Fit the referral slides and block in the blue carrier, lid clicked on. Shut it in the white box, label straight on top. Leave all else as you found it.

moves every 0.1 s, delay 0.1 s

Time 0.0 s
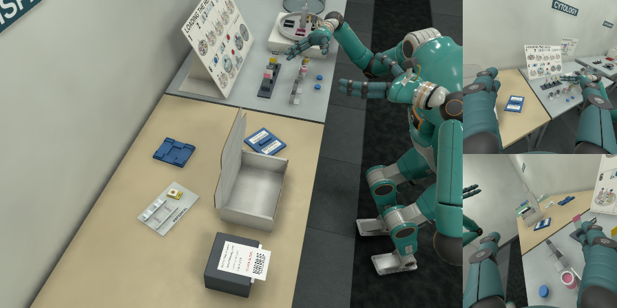C548 R567695547445507417427544552126t500425646i512574647m488574647e652744593 L583643447434514574573489567126t500575645i512426647m488426647e627690355

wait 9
L500499500t500499500i500501500m500501500
L500494500t500491500i500509500m500509500
L500489500t500488500i500512500m500512500
L500488500t500489500i500511500m500511500
L500490500t500492500i500511500m500511500
Lt500494500i500511500m500511500
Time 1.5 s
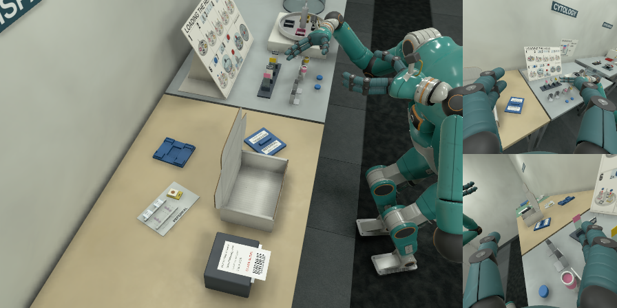C548 R567695547445507417427544552126t500425646i512574647m488574647e652744593 L583639447434514574573489567109t500564646i512438647m488438647e626687355

Lt500494500i500511500m500511500
L500500500t500494500i500511500m500511500
Lt500493500i500511496m500511496
Lt500492499i500511491m500511491
R500498500 L500498500t500492499i500513485m500513485
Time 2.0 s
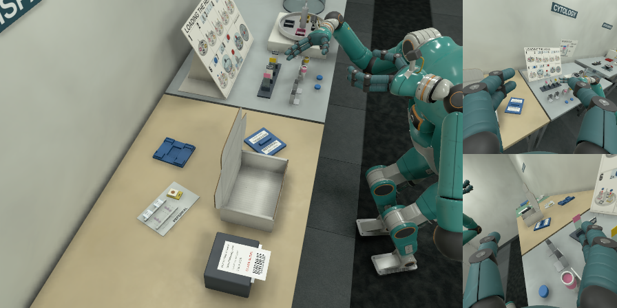C548 R567695547445507417427544552126t500425646i512574647m488574647e652744593 L583638447434514574573489567082t500554646i512455646m488455646e625686355

R500492500e503490505 L501492500t500491497i500512488m500512488e505490497
R501484500e506480507 L502484500t500491493i500511493m500511493e509480495
R501477500500500501500e505473507 L502477500500500501500t500491489i500510497m500510497e509473496
R500472500e502471508 L501473500t500488487i500506499m500506499e508470497
R500473500e501472507 L500473500t500490491i500506500m500506500e507471498
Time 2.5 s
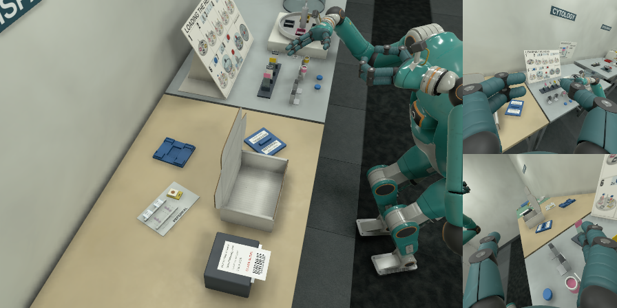C548 R567689547445507417426543552126t500425646i512574647m488574647e654737596 L584631447434514574573490567048t500539639i512474631m488474631e628678354

R500477500e502475505 L500476500t500492495e506474499
R500480500e503477502 L500480500t500494499e506478499
R500479500e503476502 L500480500t500495500e507478499
R500479500e504475502 L500479500t500496500e508477499
R500482500e506476501 L499482500t500495499i500502499m500502499e509479498
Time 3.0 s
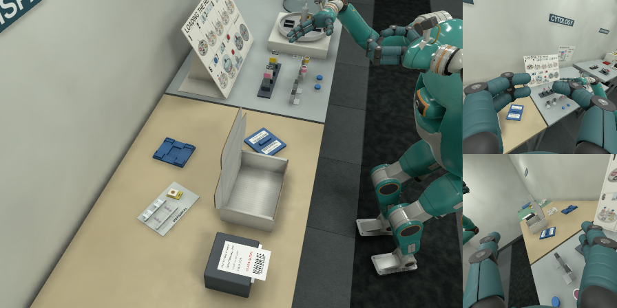C548 R567676547445507417426543552126t500425646i512574647m488574647e654723598 L584618448434513574573490567030t500526630i512479631m488479631e631664353

R500489500e508479499 L498489500t500497500i500500499m500500499e511484498
R499499500500500499500e507488500 L497498500500500499500t500498499i500502499m500502499e508493498
Lt500499500i500499500m500499500
L499502500
hold
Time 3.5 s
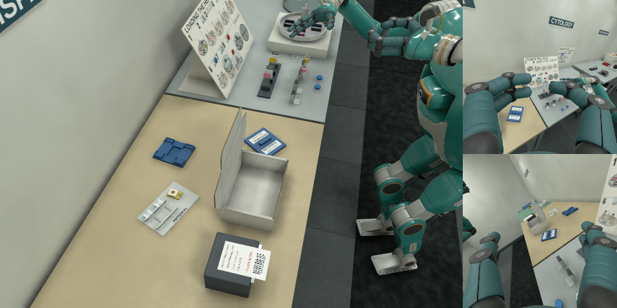C548 R567672547445507417427544552126t500425646i512574647m488574647e658714598 L583614447434514574573489567024t500522629i512481630m488481630e635658353

hold
hold
B501502498
B503505494
B505509488
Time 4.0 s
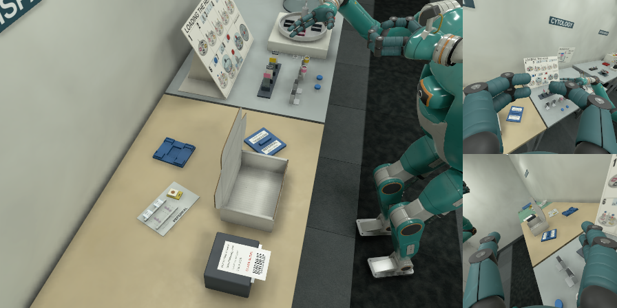C548 R567671547445507417427544552126t500425646i512574647m488574647e657714598 L583614448434514574573489567025t500522629i512480630m488480630e635658352

B507512484
B509516479
B511519475
B513522471
B514525468
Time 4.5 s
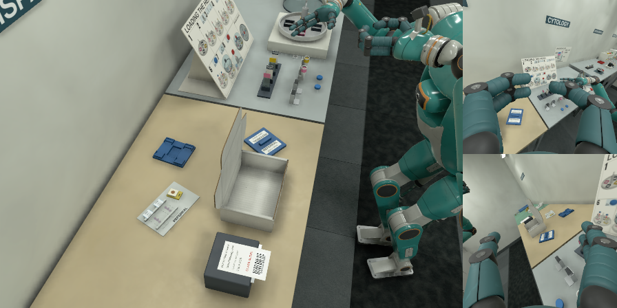C548 R568671548440507420430544557126t500425646i512574647m488574647e662714593 L577614447439514578577489562025t500522629i512480630m488480630e623658349

B516528464
B518530461
B519532458
B520534455
B521535453
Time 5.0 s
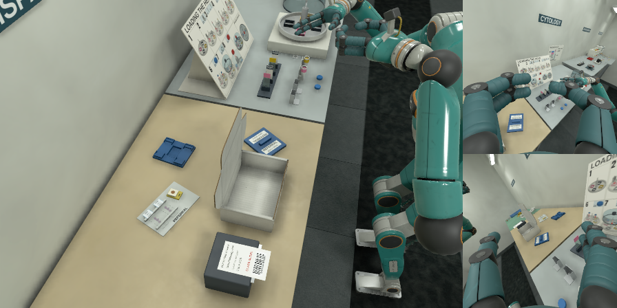C548 R570671548429507429439544566126t500425646i512574647m488574647e669714580 L566614447450514586585489551025t500522629i512480630m488480630e598658344

B522536451
B523538450
B524539450
B524539449
B523538449
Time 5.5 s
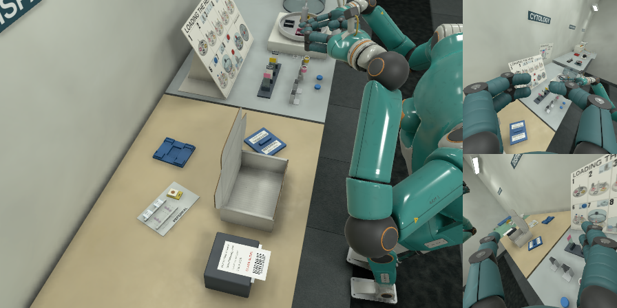C548 R574671548418507443452544576126t500425646i512574647m488574647e677714562 L551614450467514593593489535025t500522629i512480630m488480630e563658343

B523537450
B522537451
B522536452
B521535454
B520533457
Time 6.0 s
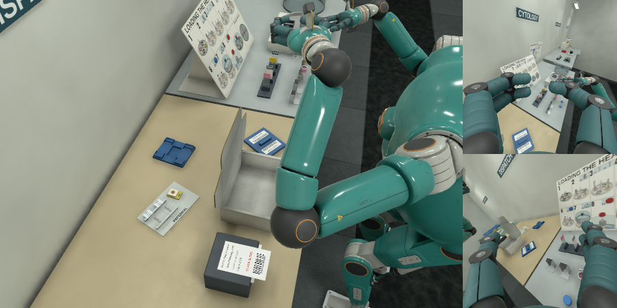C548 R577671548409507460466544584126t500425646i512574647m488574647e681714542 L536614456485514598598489517025t500522629i512480630m488480630e529658348

B518531459
B517529462
B515526465
B514524469
B512521473
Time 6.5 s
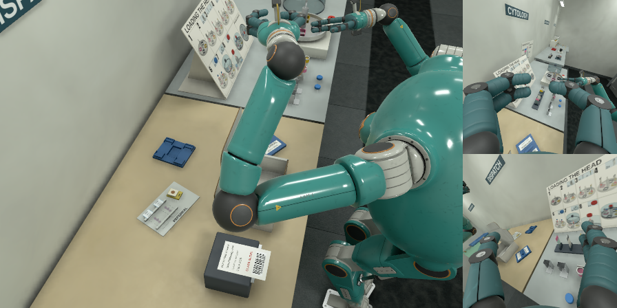C548 R580671547404507474479544588126t500425646i512574647m488574647e681714526 L526614462499514599599489502025t500522629i512480630m488480630e502658357

B510517478
B508514482
B506511486
B504507491
B502503496
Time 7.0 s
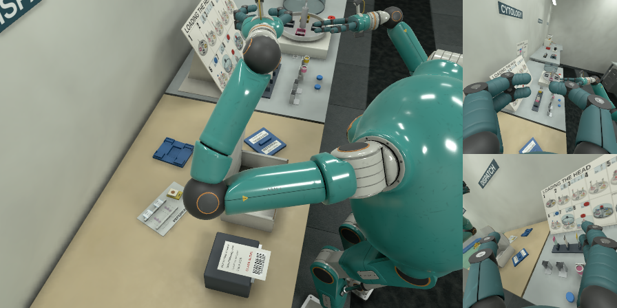C548 R581671547402507481486544589126t500425646i512574647m488574647e681714518 L520614466507514599599489494025t500522629i512480630m488480630e488658363

hold
hold
hold
hold
hold
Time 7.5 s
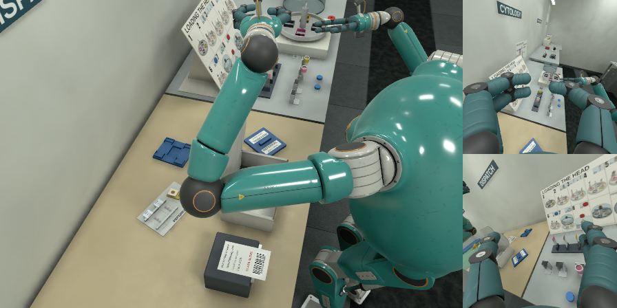C548 R581671547402507482487544589126t500425646i512574647m488574647e681714517 L520614467508514599599489493025t500522629i512480630m488480630e487658364

hold
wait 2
L502501501500501499500
L505502502499503498500e500499500
L509504503498505497500e500497499
L511505503498506496500e501495499
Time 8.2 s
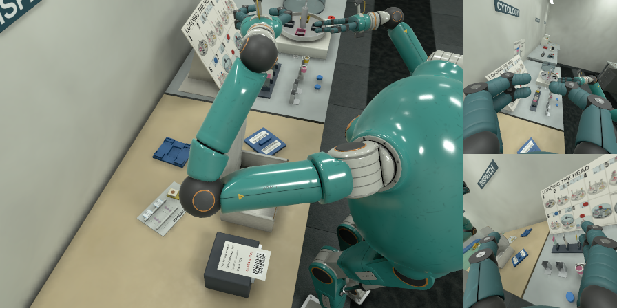C548 R581671547402507482487544589126t500425646i512574647m488574647e680714517 L521614467511515598599487491025t500522629i512480630m488480630e487658364

L514506503497507495500e500496499
L516506503497508493500e501494499
L518506504497510491500e501494499
L519505504496511490500e500494499
L520504503496511488500e500494500
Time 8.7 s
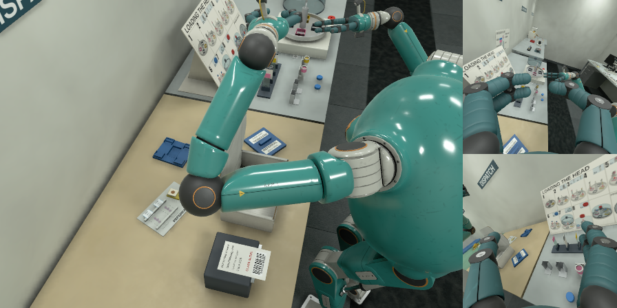C548 R581671547402507482487544589126t500425646i512574647m488574647e680714517 L530618469528517594594474477025t500522629i512480630m488480630e487655363

L520503503496510485500e501492498
L518502503496510483500e501493498
L515499503496510481500e501493498
L511497505496508479500e501492497
L506493506496506477500e501492496
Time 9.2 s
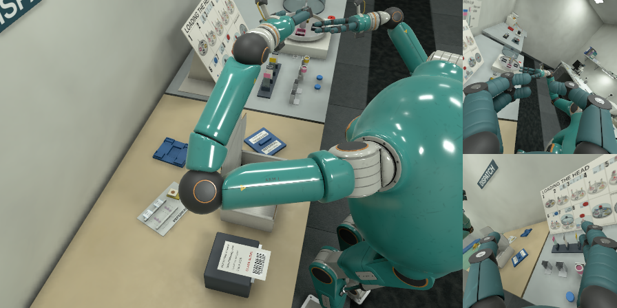C548 R581671547402507482487544589126t500425646i512574647m488574647e680714517 L540618471549512586576445464025t500522629i512480630m488480630e488651362

L500492508495504474500e502490497
L492491510495501472500e502491496
L484491513495498471500e502491495
L475494516495494470500e502493496
L465496518494491468500e503490495
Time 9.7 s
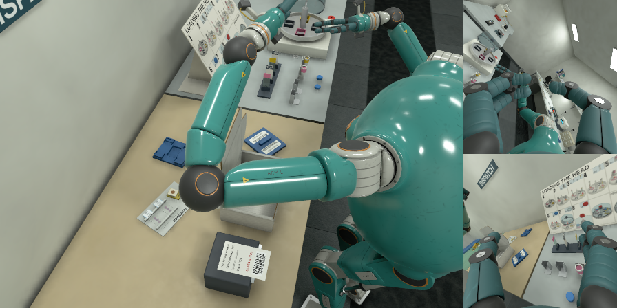C548 R581671547402507482487544589126t500425646i512574647m488574647e680714517 L536613477552492585539413469025t500522629i512480630m488480630e489646360

L455502519493488468500e503490493
L445508518492484468500e503491492
L438518517491480468500
L432526512490478469500
L427536506488476469500e505490490
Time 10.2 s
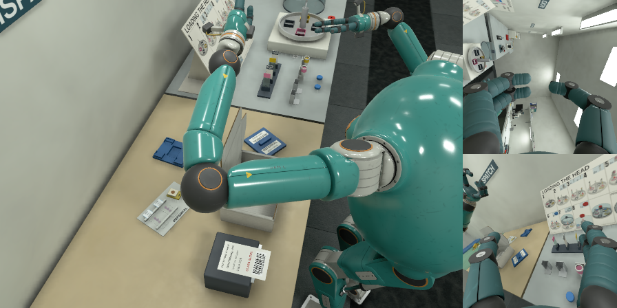C548 R581671547402507482487544589126t500425646i512574647m488574647e680714517 L507618486517483597488402485025t500522629i512480630m488480630e490642357

L425547499486474470500e504494492
L426557490484472471500e505492490
L430563479483472472500e505493491
L435568469482472472500e505494492
L441570460481471472500e505493492
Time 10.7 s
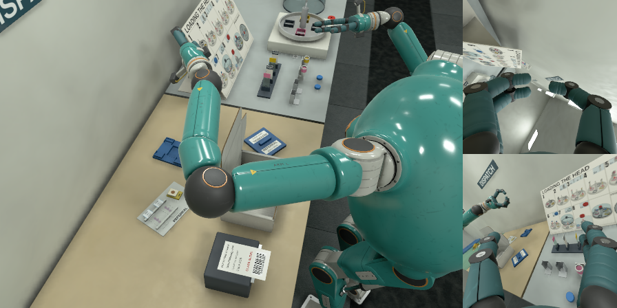C548 R581671547402507482487544589126t500425646i512574647m488574647e680714517 L467647480467514593443418492025t500522629i512480630m488480630e493638352

L447569453481471473500e504493495
L453564446482471473500e504493495
L459558441484471474500e504492496
L466551438485471475500e503494497
L474544437486472476500e503493498
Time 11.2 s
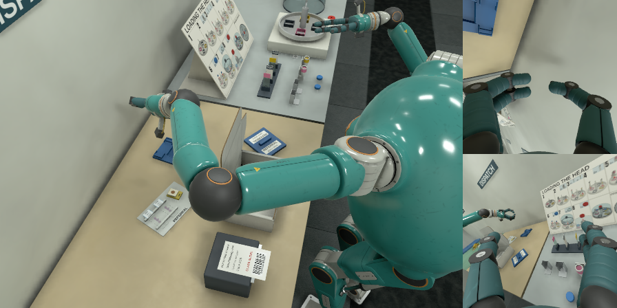C548 R581671547402507482487544589126t500425646i512574647m488574647e680714517 L441683450445562556417450475025t500522629i512480630m488480630e495635348

L483539438488473476500e503493498
L492532442489475477500e503493498
L499526446490477478500e503493498
L504522451492479480500e502495499
L508518456493481481500e503496497
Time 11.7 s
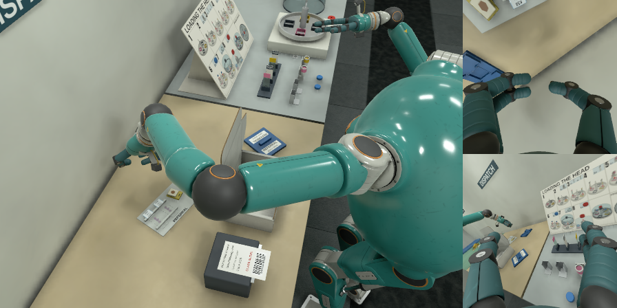C548 R581671547402507482487544589126t500425646i512574647m488574647e680714517 L436702418461591517421477443025t500522629i512480630m488480630e497631346

L510513462494484482500e502497498
L512509468496486484500e502497498
L512507473497487486500e502497498
L511505478497489488500e502498498
L510503482498491490500e501498499
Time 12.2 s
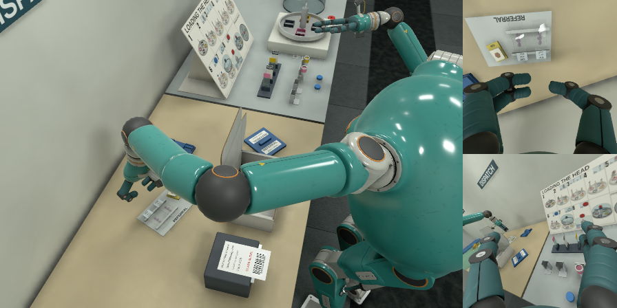C548 R581671547402507482487544589126t500425646i512574647m488574647e680714517 L443707399487599502435494424025t500522629i512480630m488480630e498630344

L509503486499493491500
L506501490499495493500
L504501494499497495500
L502500497
L501500499
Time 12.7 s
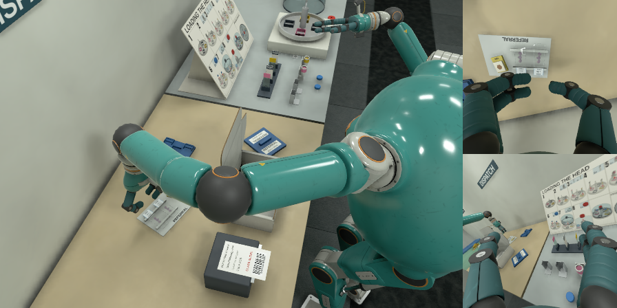C548 R581671547402507482487544589126t500425646i512574647m488574647e680714517 L447708394500600500443500418025t500522629i512480630m488480630e499629344

hold
hold
L499511500
L499522501500499500500
L500528500
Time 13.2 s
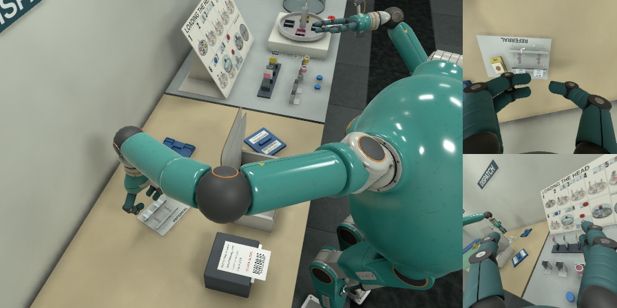C548 R581671547402507482487544589126t500425646i512574647m488574647e680714517 L447711393500600500443500418025t500522629i512480630m488480630e499630344

L500526500
L500520500
L500513500
L500507500
hold
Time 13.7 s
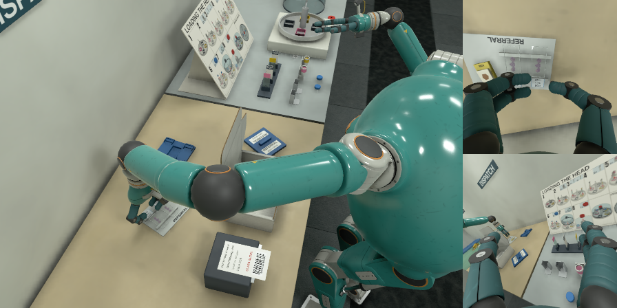C548 R581671547402507482487544589126t500425646i512574647m488574647e680714517 L447722393500600500443500418025t500522629i512480630m488480630e496632347

hold
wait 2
L504504498497501498500
L508509497495501495500e496505506
L507511497496501495500e495506507
L504510498498500497500e497506503
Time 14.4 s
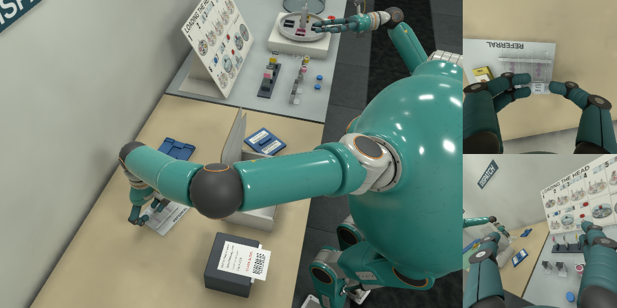C548 R581671547402507482487544589126t500425646i512574647m488574647e680714517 L449724393504600496443499418025t500522629i512480630m488480630e495633348

L502508499e498504502
L501507500
L500504500
hold
L500500500
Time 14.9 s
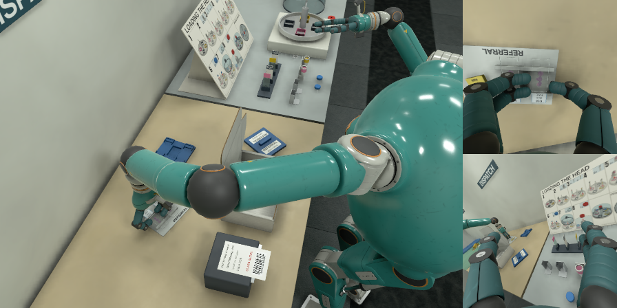C548 R581671547402507482487544589126t500425646i512574647m488574647e680714517 L450728392506600494442499418025t500522629i512480630m488480630e494635349

Lt500496500i500504500m500504500
Lt500495500
Li500505500m500505500
Lt500499500i500501500m500501500
Li500501500m500501500
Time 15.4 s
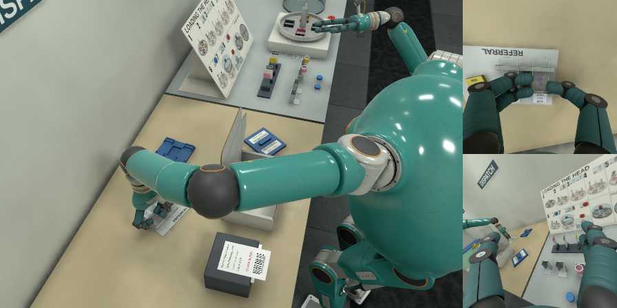C548 R581671547402507482487544589126t500425646i512574647m488574647e680714517 L450728392506600495442499418016t500517629i512484630m488484630e494635349

Lt500499500i500502500m500502500
Lt500500499i500501500m500501500
Lt500497498i500503499m500503499
Lt500499500i500501500m500501500
Lt500498500i500502500m500502500
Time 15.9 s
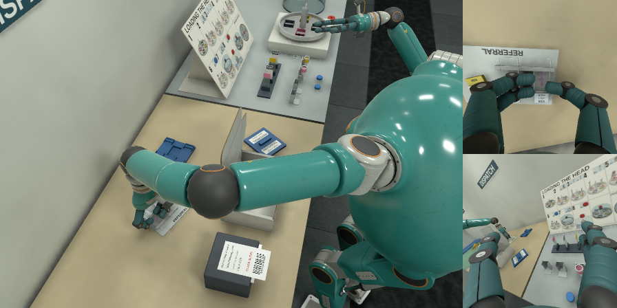C548 R581671547402507482487544589126t500425646i512574647m488574647e680714517 L450728392506600495442499418013t500516628i512486630m488486630e494635349

Lt500501502i500499501m500499501
Lt500500501i500499501m500500501
hold
Lt500504500i500496500m500495500
L500497499500499501500t500506500i500494500m500494500
L500494499501498502500
L499494499503497504500m500497500
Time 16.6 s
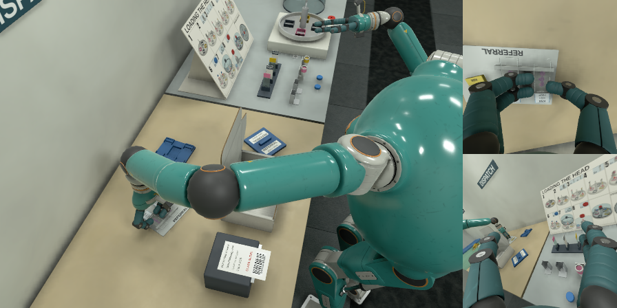C548 R581671547402507482487544589126t500425646i512574647m488574647e680714517 L450728392506600495443499418019t500519629i512483631m488483631e494635349

L499496498505496505500
L499498498504497503500
L499499499501498501500
hold
L500500500500500500500
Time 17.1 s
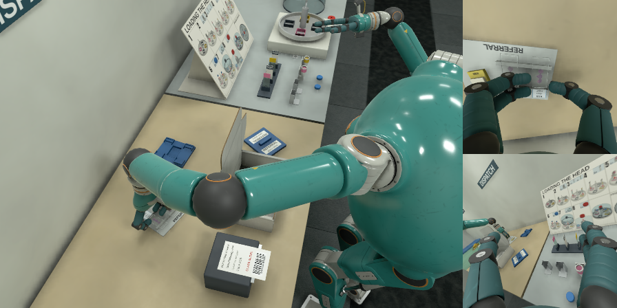C548 R581671547402507482487544589126t500425646i512574647m488574647e680714517 L450726392500600500447500415025t500521629i512480631m488480631e497634344

hold
hold
L500503500
L500506500
L500508500
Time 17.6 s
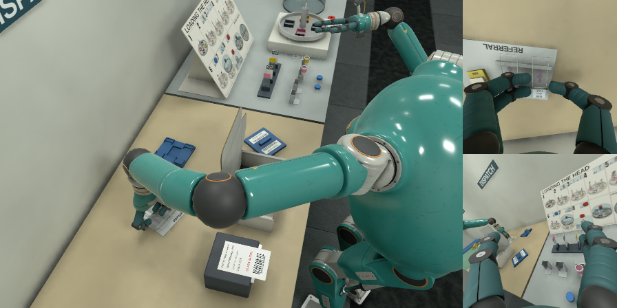C548 R581671547402507482487544589126t500425646i512574647m488574647e680714517 L450726392500600500447500415025t500521629i512480631m488480631e497634344

L500507500
hold
hold
Lt500494500i500505500m500505500
hold
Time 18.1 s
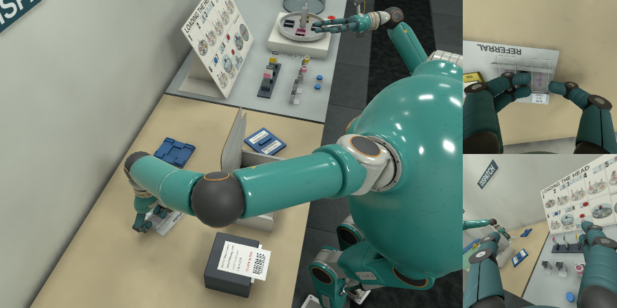C548 R581671547402507482487544589126t500425646i512574647m488574647e680714517 L450729392500600500447500415025t500521629i512480631m488480631e496635345

Li500505500m500505500
L500501500t500499499i500501499m500500499
Lt500498497i500501498m500501498
hold
Lt500497498i500502499m500502499
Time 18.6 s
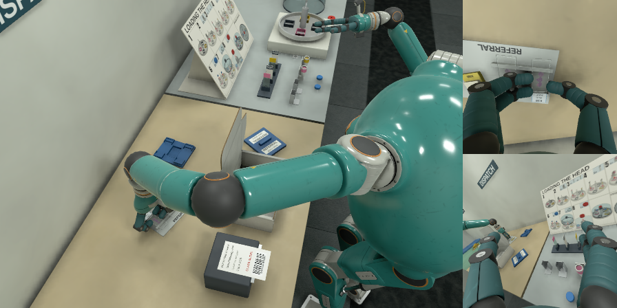C548 R581671547402507482487544589126t500425646i512574647m488574647e680714517 L450729392500600500447500415018t500518629i512483630m488483630e496635345

hold
hold
L500495500
L500490501500499500500
L499486509500494501500
L499487518500487500500
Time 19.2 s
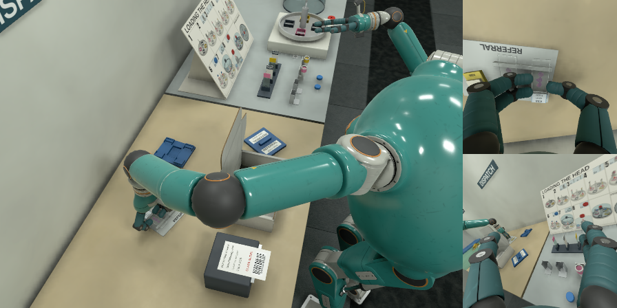C548 R581671547402507482487544589126t500425646i512574647m488574647e680714517 L450727392500600500448500415018t500518629i512483630m488482630e497635344

L499492528500480500500
L498496535501476500500e490495527
L498498538501474500500
L499498538500473500500
L499500538500473499500
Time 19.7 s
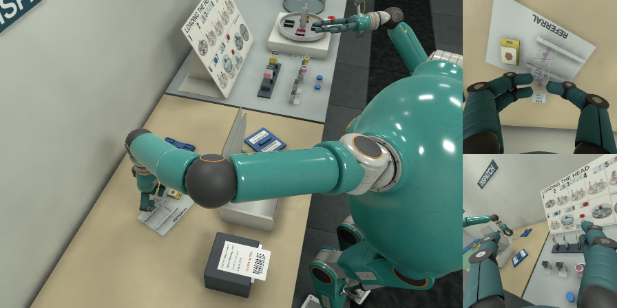C548 R581671547402507482487544589126t500425646i512574647m488574647e680714517 L448723407499600500482500402018t500518629i512483630m488482630e493633355

L498499538501473500500
L498499538501473500500
L499498538501473500500e496499533
L499499538500472500500e497500536
L498498538500472500500e498502537
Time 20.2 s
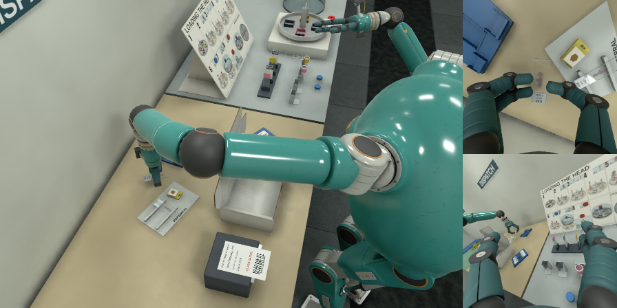C548 R581671547402507482487544589126t500425646i512574647m488574647e680714517 L447722427500600500531500405018t500518629i512483630m488482630e489633372

L499499538501472500500e499503537
L498498539501472500500
L498499538501472500500
L499500536500473500500
L499500532500477500500
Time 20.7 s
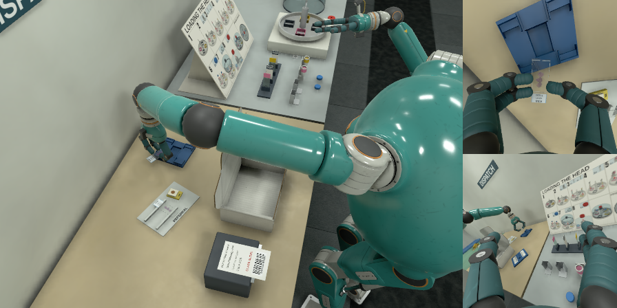C548 R581671547402507482487544589126t500425646i512574647m488574647e680714517 L446721447500600500574500433018t500518629i512483630m488482630e488635392

L499501527501481500500
L499506519501486500500
L499509514500490500500
L500507507500495500500
L500502502
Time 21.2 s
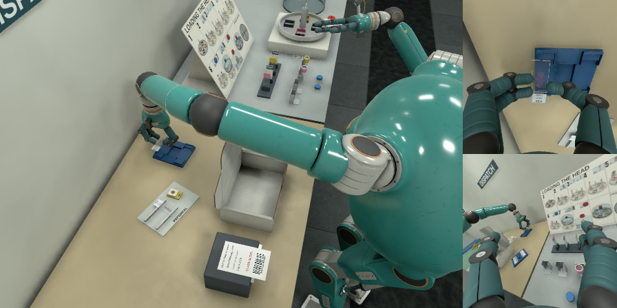C548 R581671547402507482487544589126t500425646i512574647m488574647e680714517 L445723460500600500592500461018t500518629i512483630m488482630e490641406

hold
hold
hold
L503503499t500497499m500503499
L505506497
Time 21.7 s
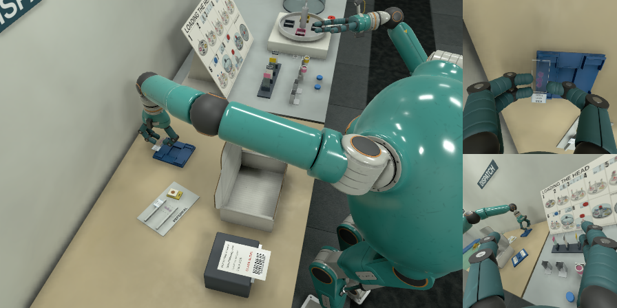C548 R581671547402507482487544589126t500425646i512574647m488574647e680714517 L445724461500600500592500462018t500518629i512483630m488482630e491642406

L505507496500500501500e500494496
L504506497t500497499
L503505498
L501506499
hold
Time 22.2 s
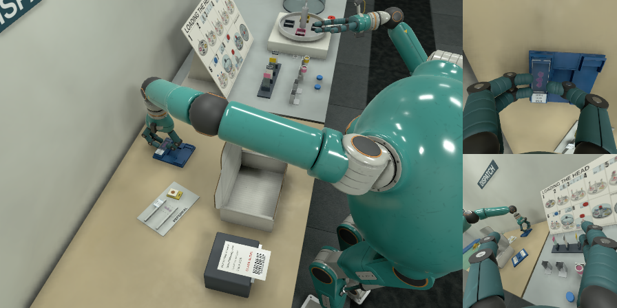C548 R581671547402507482487544589126t500425646i512574647m488574647e680714517 L448727459499600500592501462018t500518629i512483630m488483630e490640404

Lt500498499m500502499
Lt500499500i500501500m500501500
Lt500501500i500499500m500499500
Lt500502500i500497500m500498500
hold
Lt500502500i500499500
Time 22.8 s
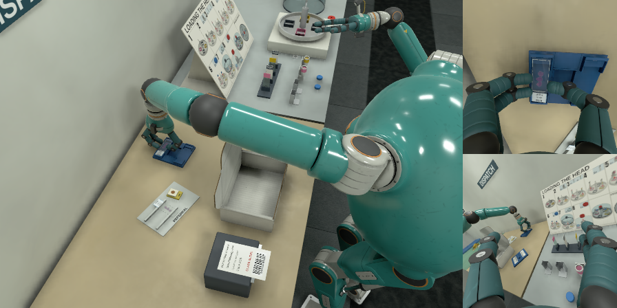C548 R581671547402507482487544589126t500425646i512574647m488574647e680714517 L447728459499600500592501462021t500519629i512481630m488482630e490641405

Lm500499500
hold
Lt500501500
Li500499500
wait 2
L500495500
L500489499501501500500m500499500
L501484494501505500500
